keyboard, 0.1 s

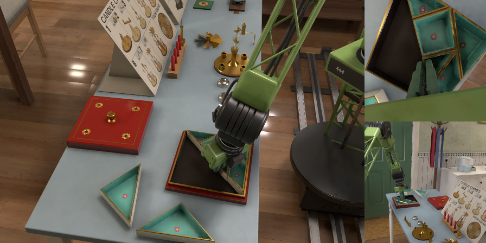R 86 759 620, -14 96 23, 85 0 53, 7. Base. Camera 1574, 0 69 72, 100 1 0

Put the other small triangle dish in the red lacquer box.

> z7
